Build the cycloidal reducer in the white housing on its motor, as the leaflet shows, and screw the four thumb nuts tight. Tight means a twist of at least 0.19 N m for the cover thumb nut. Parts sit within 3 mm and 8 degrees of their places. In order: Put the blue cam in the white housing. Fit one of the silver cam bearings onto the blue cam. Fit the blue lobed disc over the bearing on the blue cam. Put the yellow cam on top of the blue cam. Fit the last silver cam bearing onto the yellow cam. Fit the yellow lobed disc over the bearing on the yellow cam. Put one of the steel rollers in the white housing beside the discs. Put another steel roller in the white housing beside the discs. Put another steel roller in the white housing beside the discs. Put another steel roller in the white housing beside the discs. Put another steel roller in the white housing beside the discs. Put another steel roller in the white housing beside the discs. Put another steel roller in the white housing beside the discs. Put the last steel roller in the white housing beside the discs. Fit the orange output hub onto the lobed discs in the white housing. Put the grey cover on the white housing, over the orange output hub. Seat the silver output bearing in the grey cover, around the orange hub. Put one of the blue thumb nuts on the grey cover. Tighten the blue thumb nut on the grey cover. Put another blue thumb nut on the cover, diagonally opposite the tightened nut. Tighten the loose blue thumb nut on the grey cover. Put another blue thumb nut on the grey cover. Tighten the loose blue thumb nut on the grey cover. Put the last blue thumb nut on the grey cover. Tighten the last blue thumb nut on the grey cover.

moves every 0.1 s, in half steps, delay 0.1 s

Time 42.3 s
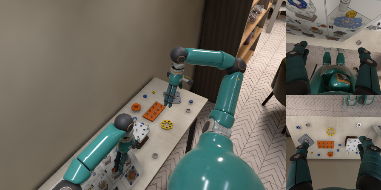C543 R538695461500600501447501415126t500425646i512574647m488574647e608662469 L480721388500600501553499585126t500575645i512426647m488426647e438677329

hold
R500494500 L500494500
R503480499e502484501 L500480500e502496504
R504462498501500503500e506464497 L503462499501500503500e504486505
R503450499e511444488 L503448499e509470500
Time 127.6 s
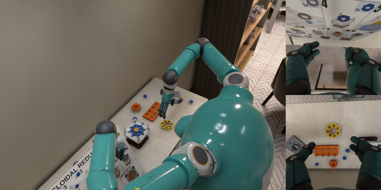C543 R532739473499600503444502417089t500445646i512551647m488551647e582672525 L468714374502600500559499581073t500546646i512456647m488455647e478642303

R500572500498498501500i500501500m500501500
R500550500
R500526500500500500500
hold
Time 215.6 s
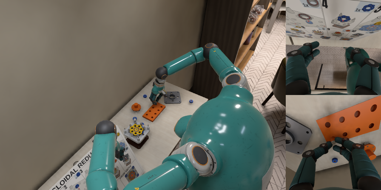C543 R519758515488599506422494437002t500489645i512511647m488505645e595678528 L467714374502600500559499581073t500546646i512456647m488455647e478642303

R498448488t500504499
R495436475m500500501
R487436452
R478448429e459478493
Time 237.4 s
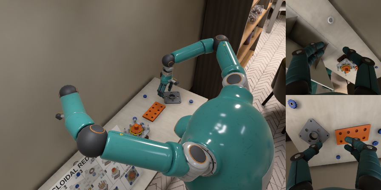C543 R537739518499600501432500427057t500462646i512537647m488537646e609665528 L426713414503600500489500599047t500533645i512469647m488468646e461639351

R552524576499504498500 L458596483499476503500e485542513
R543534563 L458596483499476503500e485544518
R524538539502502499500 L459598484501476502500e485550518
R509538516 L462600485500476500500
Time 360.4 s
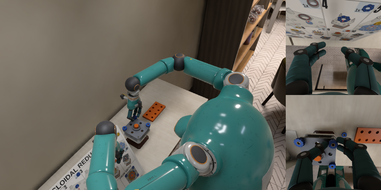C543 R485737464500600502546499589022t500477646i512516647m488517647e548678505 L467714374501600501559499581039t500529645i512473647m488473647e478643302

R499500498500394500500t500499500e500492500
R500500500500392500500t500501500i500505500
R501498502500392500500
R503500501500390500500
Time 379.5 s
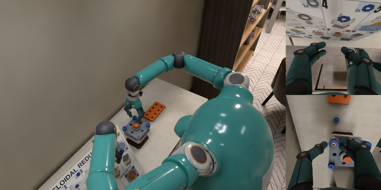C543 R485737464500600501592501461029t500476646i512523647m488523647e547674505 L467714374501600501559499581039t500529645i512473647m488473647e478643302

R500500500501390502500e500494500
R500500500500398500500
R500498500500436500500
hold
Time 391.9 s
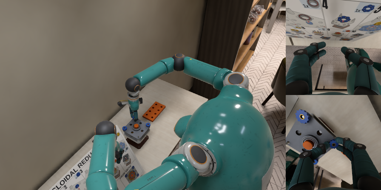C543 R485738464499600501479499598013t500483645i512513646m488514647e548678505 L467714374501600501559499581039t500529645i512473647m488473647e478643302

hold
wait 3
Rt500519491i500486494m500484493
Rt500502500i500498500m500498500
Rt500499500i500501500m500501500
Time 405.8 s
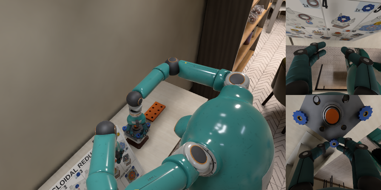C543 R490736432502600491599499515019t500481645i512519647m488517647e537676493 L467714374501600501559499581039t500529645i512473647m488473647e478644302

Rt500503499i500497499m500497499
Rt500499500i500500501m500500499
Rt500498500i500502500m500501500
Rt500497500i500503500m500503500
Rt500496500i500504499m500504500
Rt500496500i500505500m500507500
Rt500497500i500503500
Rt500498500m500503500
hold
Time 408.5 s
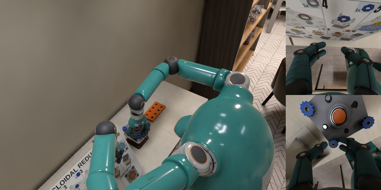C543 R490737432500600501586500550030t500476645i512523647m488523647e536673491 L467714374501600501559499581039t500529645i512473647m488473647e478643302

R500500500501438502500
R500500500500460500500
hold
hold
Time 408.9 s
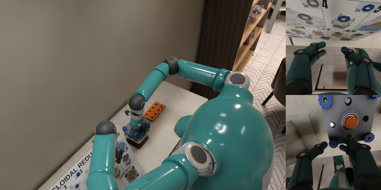C543 R490737432499600501568500574030t500476645i512523647m488523647e536673491 L467714374501600501559499581039t500529645i512473647m488473647e478643302

hold
Rt500505500i500494500m500494500
R500500500500502500500
R500500500500504500500t500505500i500494500m500494500
R500500500500506500500t500505500i500494499m500494499
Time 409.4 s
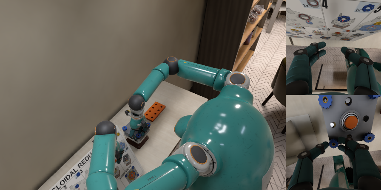C543 R490737432499600501569500573020t500480646i512518647m488518647e536673491 L467714374501600501559499581039t500529645i512473647m488473647e478643302

R500500500500510500500t500499500i500494500m500494500
R500500500500518500500t500499500i500499500m500494500
R500500500500542500500t500504499i500498499m500498499
R499500498500568500500t500509497i500496498m500497498
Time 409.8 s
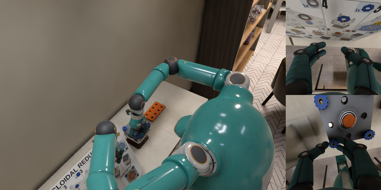C543 R490737432499600501577500564019t500479646i512516647m488515648e536673491 L467714374501600501559499581039t500529645i512473647m488473647e478643302

R499500498500588500500t500513496i500493497m500494497e499496498
R500500500499598498500t500513496i500492497m500492497
R501500502499602498500i500491497
R503500501500604500500t500511496m500492497
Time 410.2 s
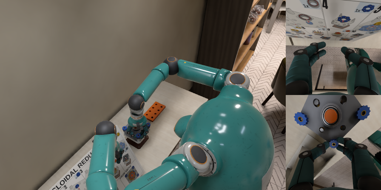C543 R490737432499600500600501493016t500482646i512516647m488514647e536674491 L467714374501600501559499581039t500529645i512473647m488473647e478643302

R502500499502604499500
R502500499501604497500e499496498
R503500501499604498500
R504498500500604500500
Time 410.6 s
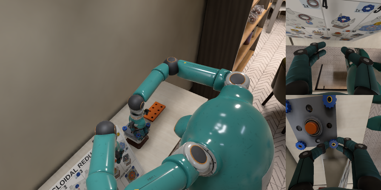C543 R490737433499600501566501425015t500482646i512515647m488514646e536674491 L467714374501600501559499581039t500529645i512473647m488473647e478643302

R503498498500604500500
R503500498499604498500
R503500498499604498500
R503498498500604500500e500498500
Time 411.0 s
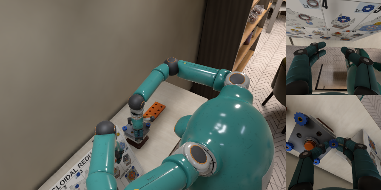C543 R490737433499600501493501400015t500482646i512515647m488514646e536675491 L467714374501600501559499581039t500529645i512473647m488473647e478643302

R503498498500602500500
R502498496499602498500
R502498496499604498500
R502498496500604500500e500500500
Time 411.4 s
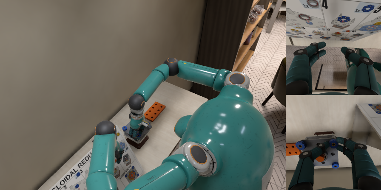C543 R490737433499600501425500434015t500482646i512515647m488514647e536676491 L467714374501600501559499581039t500529645i512473647m488473647e478643302

R502498496500604500500
R502498496499604498500
R502498495499604498500
R502498495500604500500e499500498
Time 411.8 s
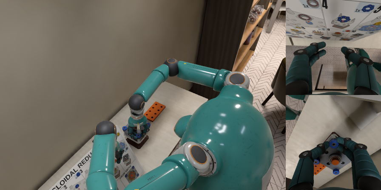C543 R490737433500600501400500506015t500482646i512516647m488515647e536676491 L467714374501600501559499581039t500529645i512473647m488473647e478643302

R500498496500602500500
R500498496500596500500
R500498496500560500500
R501498497500522500500
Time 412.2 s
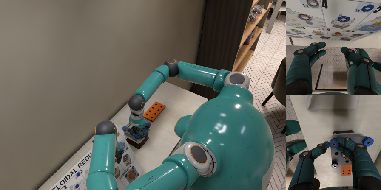C543 R490737432500600501424499565015t500483646i512516647m488515647e536677491 L467714374501600501559499581039t500529645i512473647m488473647e478643302

hold
hold
R499498498498498501500t500508497i500493498m500494498
R499498498498494501500t500503499i500498499m500498499
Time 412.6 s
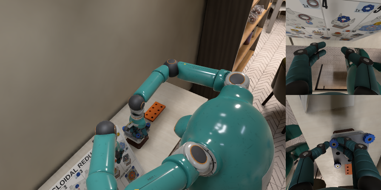C543 R490737432500600501425499566016t500483646i512516647m488515647e536677491 L467714374501600501559499581039t500529645i512473647m488473647e478643302

R499498498500480500500t500499500i500501500m500501500
R499498498500460500500t500498500i500502500m500502500
R499498498501430502500t500497500i500503500m500503500e498490501
R499500498501404502500t500496500i500504500m500504500
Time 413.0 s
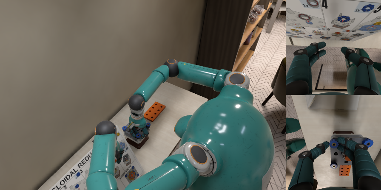C543 R490737432499600501409499541020t500480646i512518647m488518647e536676491 L467714374501600501559499581039t500529645i512473647m488473647e478643302

R498500501500392500500t500495500i500505500m500506500
R498500501500390500500t500497500
R499500503500392500500e501492502
R501500502500392500500m500501500
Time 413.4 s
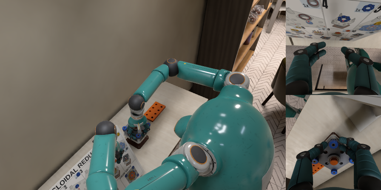C543 R490737432499600501407500462030t500476646i512523647m488523647e536675491 L467714374501600501559499581039t500529645i512473647m488473647e478644302

R500498500500390500500
R500500500500390500500
R500500500500392500500
R498500501500392500500e500492500
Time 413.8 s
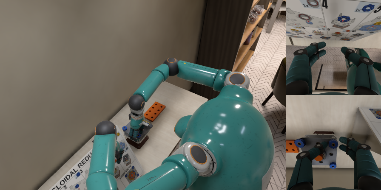C543 R490737433499600501465501406030t500476646i512523647m488523647e536675491 L467714374501600501559499581039t500529645i512473647m488473647e478644302

R497500499498390501500
R500500500500390500500
R500500500500390500500
R499500498500390500500e499494498
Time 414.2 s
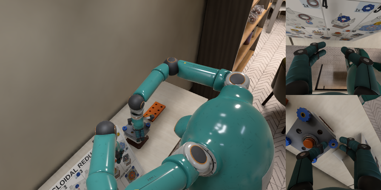C543 R490737433500600501545501411030t500476646i512523647m488523647e536675491 L467714374501600501559499581039t500529645i512473647m488473647e478644302

R499500498500392500500
R500500500499392503500
R500500500498390501500
R500500500500390500500e499494498
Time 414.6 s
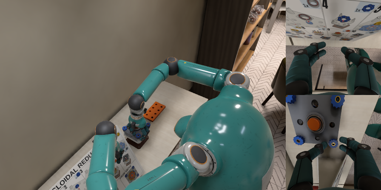C543 R490737432499600501596501472030t500476646i512523647m488523647e536674491 L467714374501600501559499581039t500529645i512473647m488473647e478644302

R499500498501390502500
R501500497501390502500
R502500499500392500500
R500500500500398500500e500496500
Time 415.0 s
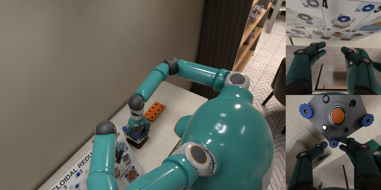C543 R490737432499600501590500543030t500476646i512523647m488523647e536673490 L467714374501600501559499581039t500529645i512473647m488473647e478643302

R500500500500436500500
R500500500500478500500
hold
hold
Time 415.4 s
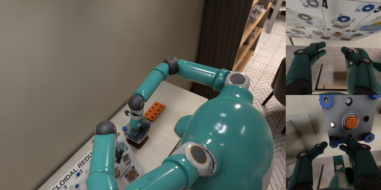C543 R490737432499600501568500573030t500476646i512523647m488523647e535673490 L467714374501600501559499581039t500529645i512473647m488473647e478643302

Rt500506500i500494500m500494500
R501500502498502501500
R501500502498504501500t500506500i500494500m500494500
R500500500500506500500t500506500i500494500m500494500
R500500500502510499500t500501499i500494499m500494499
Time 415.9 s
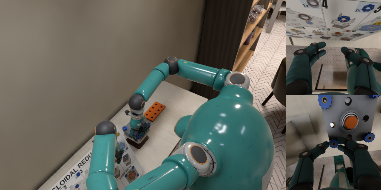C543 R490737432499600500570500572019t500481646i512518647m488517647e536673491 L467714374501600501559499581039t500529645i512473647m488473647e478643302

R500500500500518500500t500500499i500498499m500494499
R500502500500542500500t500505498i500496498m500497499
R498500501500568500500t500510497i500494498m500496498
R498500501500588500500t500514495i500491497m500493497
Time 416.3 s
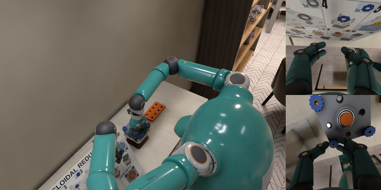C543 R490737432499600501588500547017t500482646i512516647m488515647e536674491 L467714374501600501559499581039t500529645i512473647m488473647e478643302

R500500500499598498500t500514495m500492497e500498500
R501500502499602498500i500490497
R501500502500604500500
R503500501502604499500
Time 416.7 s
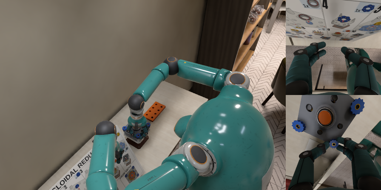C543 R490737432499600500599501483015t500483646i512516647m488515647e536674491 L467714374501600501559499581039t500529645i512473647m488473647e478643302

R503500501501604497500
R503500501499604498500e500498500
R503500501500604500500
R502500499500604500500
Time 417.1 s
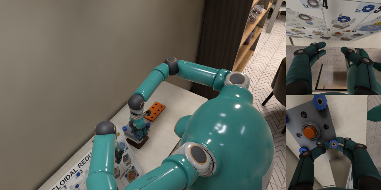C543 R490737433499600501558501418015t500483646i512516647m488515647e536674491 L467714374501600501559499581039t500529645i512473647m488473647e478643302

R502500499499604498500
R503500498499604498500
R503498498500604500500e500498500
R503498498500602500500
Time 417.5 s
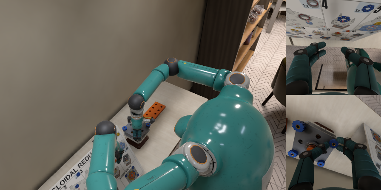C543 R490737433499600501474501404015t500483646i512516647m488515647e536675491 L467714374501600501559499581039t500529645i512473647m488473647e478643302

R502500496499602498500
R501500497499604498500
R501498497500604500500
R501498497500604500500e500498500
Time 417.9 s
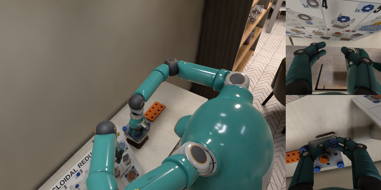C543 R490737433499600501414500450015t500483646i512516647m488515647e536676491 L467714374501600501559499581039t500529645i512473647m488473647e478643302

R501498497500604500500
R501498497500604500500
R500500496500604500500
R498498497499604498500
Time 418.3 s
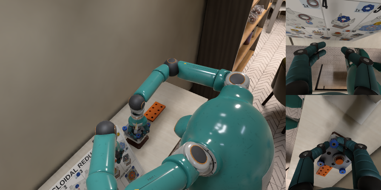C543 R490737433499600501403499525015t500483646i512516647m488515647e536677491 L467714374501600501559499581039t500529645i512473647m488473647e478643302

R499498498497596499500e500500500
R499498498500560500500
R499498498500522500500
hold
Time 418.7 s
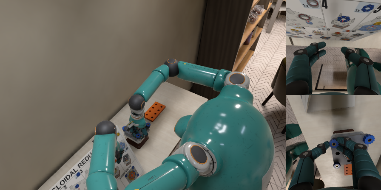C543 R490737433500600501425499566015t500483646i512516647m488515647e536677491 L467714374501600501559499581039t500529645i512473647m488473647e478643302

hold
R499498498500498500500t500509497i500492497m500494498
R499498498500494500500t500503499i500497499m500498499
R499498498500480500500t500499500i500501500m500501500
R497498499501462502500t500498500i500502500m500502500
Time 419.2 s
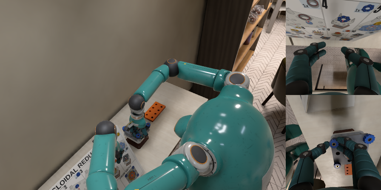C543 R490737433500600501424499565016t500482646i512517647m488515647e536677491 L467714374501600501559499581039t500529645i512473647m488473647e478643302

R498500501501432502500t500497500i500503500m500503500
R500500500500404500500t500496500i500504500m500504500
R501500502500392500500t500494499i500506499m500507499
R501500502500390500500t500497500i500504500m500505500e499492503
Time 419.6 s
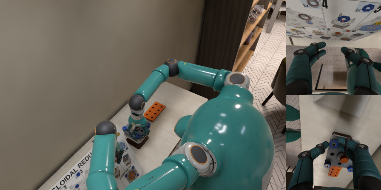C543 R490737432499600501401499512024t500478646i512520647m488519647e536676491 L467714374501600501559499581039t500529645i512473647m488473647e478643302

R499500503500390500500i500502500
R498500501500392500500
R500500500498392501500
R500500500498390501500e500492500
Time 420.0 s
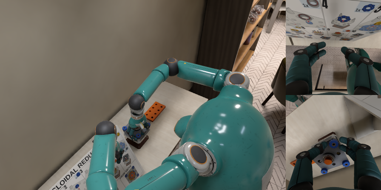C543 R490737433499600501423500436030t500476646i512523647m488523647e536676491 L467714374501600501559499581039t500529645i512473647m488473647e478644302

R498500501501390502500
R498500501501392502500
R500502500500392500500
R500500500500390500500
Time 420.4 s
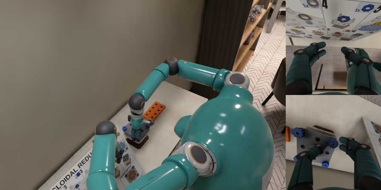C543 R490737433499600501495501400030t500476646i512523647m488523647e536675491 L467714374501600501559499581039t500529645i512473647m488473647e478644302

R499500498500390500500e499492498
R499500498500390500500
R499498498501390502500
R500500500499392503500
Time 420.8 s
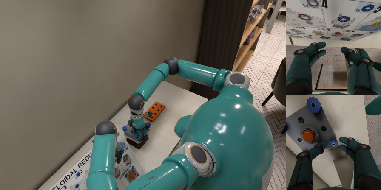C543 R490737433500600501570501429030t500476646i512523647m488523647e536674491 L467714374501600501559499581039t500529645i512473647m488473647e478644302

R500500500498392501500
R500500500500390500500e499494498
R501500497501390502500
R499500498501392502500
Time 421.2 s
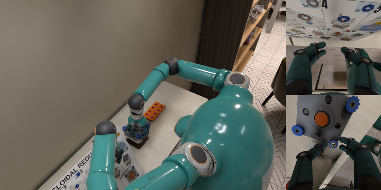C543 R490737433499600501600501503030t500476646i512523647m488523647e536673491 L467714374501600501559499581039t500529645i512473647m488473647e478643302

R500500500500392500500
R500500500500398500500e500494500
R502500499500436500500
R500500500500478500500
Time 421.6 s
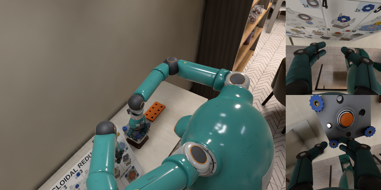C543 R490737432499600501571500571030t500476646i512523647m488523647e536673490 L467714374501600501559499581039t500529645i512473647m488473647e478643302

R500500500500496500500
hold
Rt500505500i500494500m500495500
R501500502500502500500t500506500m500494500
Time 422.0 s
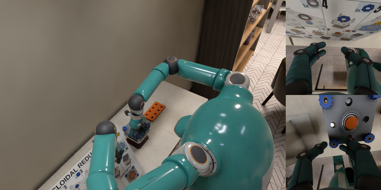C543 R490737432500600501568500574028t500477646i512522647m488522647e536673490 L467714374501600501559499581039t500529645i512473647m488473647e478643302

R501500502500504500500t500506500i500493500
R500500500500504500500t500506500i500493500m500494500
R500500500500506500500t500501499i500493499m500494499
R500500500500510500500i500498499m500494500
